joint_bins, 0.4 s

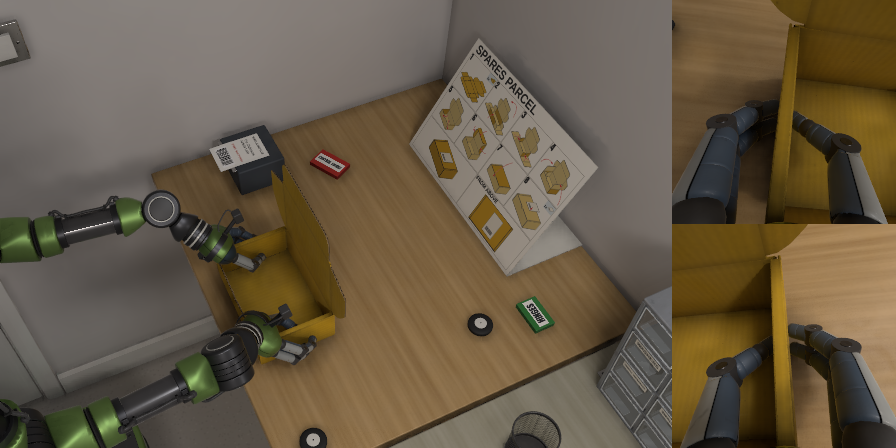R joints -6 -3 92 50 -50 58, 601 -114 787, 74 0 -67, 0 -100 -1, 5, tips 0 -10 143, 12 11 145, -12 11 145. L joints -7 -3 93 46 -51 64, 597 115 785, 71 2 -70, 4 -100 0, 5, tips 0 10 143, 12 -12 145, -12 -12 145. Torso joints 615. Base. Camera 321 -854 2121, 27 57 -78, 90 -43 0

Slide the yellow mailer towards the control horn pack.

128 128 129 128 128 128 0 128 128 128 128 128 128 128 128 128 128 127 129 127 128 129 0 128 128 128 128 128 128 128 128 128 128 191 121 135
